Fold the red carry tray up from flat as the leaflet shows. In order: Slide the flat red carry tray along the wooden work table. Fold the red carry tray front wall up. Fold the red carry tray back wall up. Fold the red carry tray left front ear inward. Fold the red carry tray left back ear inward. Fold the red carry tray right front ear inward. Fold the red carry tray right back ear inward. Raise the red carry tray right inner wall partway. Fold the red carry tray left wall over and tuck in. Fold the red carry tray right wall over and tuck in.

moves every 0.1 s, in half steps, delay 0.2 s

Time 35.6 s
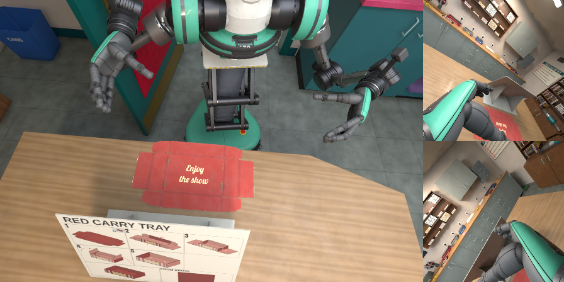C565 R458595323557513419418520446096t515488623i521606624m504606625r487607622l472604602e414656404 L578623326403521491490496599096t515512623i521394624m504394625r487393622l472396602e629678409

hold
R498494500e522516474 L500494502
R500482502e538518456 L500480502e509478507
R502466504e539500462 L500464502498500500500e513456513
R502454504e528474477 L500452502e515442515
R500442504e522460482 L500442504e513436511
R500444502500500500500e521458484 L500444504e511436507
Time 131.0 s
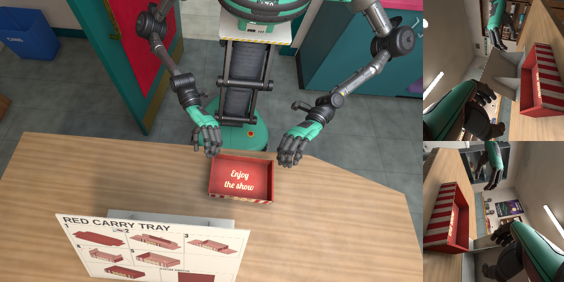C565 R502656314492560420580456459050t515514624i521579625m504579625r487580621l472582609e447648435 L565657306487559421584549522050t515486624i521421625m504421625r488420621l472418609e657629402

hold
hold
hold
hold
hold
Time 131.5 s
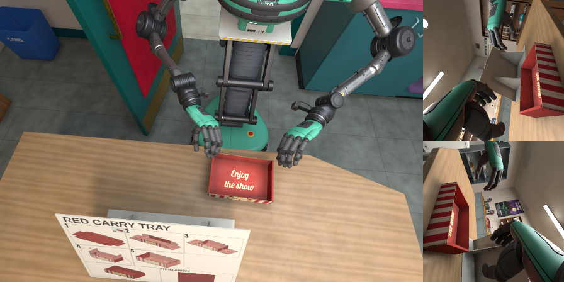C565 R502656314492560420580456459050t515514624i521579625m504579625r487580621l472582609e447648435 L565657306487559421584549522050t515486624i521421625m504421625r488420621l472418609e657629402

hold
hold
hold
hold
hold
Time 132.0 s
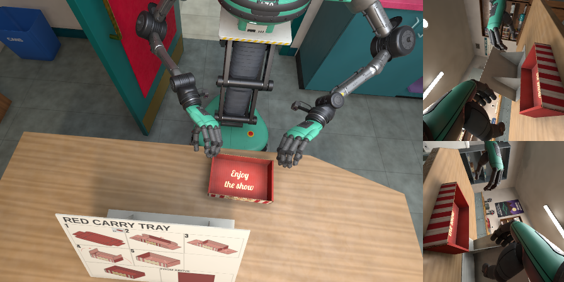C565 R502656314492560420580456459050t515514624i521579625m504579625r487580621l472582609e447648435 L565657306487559421584549522050t515486624i521421625m504421625r488420621l472418609e657629402

done
